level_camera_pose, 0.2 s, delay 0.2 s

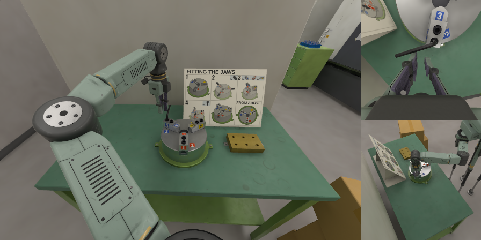R -88 366 543, 1 100 -1, -40 0 -91, 17. Base. Camera 528, 0 63 78, 100 0 0
R478592386501600499460500409017 B500500500

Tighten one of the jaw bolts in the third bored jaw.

R496591379500600500465500406017
